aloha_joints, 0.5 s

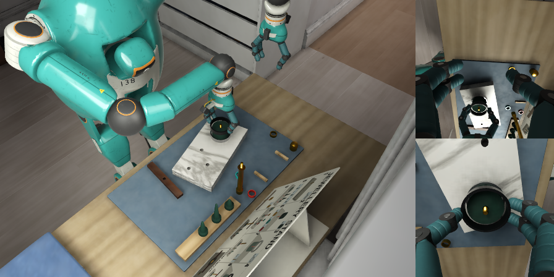R joints 88 12 -72 83 75 -91 -93, 392 111 96, -1 0 -100, -100 -1 1, 59, tips 0 -38 145, 12 39 147, -12 38 146. L joints 88 92 -73 118 -80 83 46, 399 336 222, 0 0 -100, 100 1 0, 59, tips 0 39 145, 12 -38 146, -12 -38 147. Torso joints 468. Base. Camera 915 -479 980, -45 45 -77, 73 69 -2
[1.538, 1.609, -1.281, 2.054, -1.390, 1.448, 0.805, 0.47, 0.000, 0.039, 0.145, 0.012, -0.038, 0.146, -0.012, -0.038, 0.147, 1.539, 0.214, -1.250, 1.454, 1.309, -1.583, -1.629, 0.47, 0.000, -0.038, 0.145, 0.012, 0.039, 0.147, -0.012, 0.038, 0.146, 0.468, 0.000, 0.000, 0.000]

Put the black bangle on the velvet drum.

[1.539, 1.609, -1.281, 2.054, -1.390, 1.448, 0.805, 0.48, 0.000, 0.038, 0.145, 0.012, -0.038, 0.146, -0.012, -0.039, 0.147, 1.502, 0.198, -1.281, 1.424, 1.272, -1.543, -1.645, 0.35, 0.000, -0.013, 0.139, 0.012, 0.017, 0.143, -0.012, 0.017, 0.142, 0.468, 0.000, 0.000, 0.000]
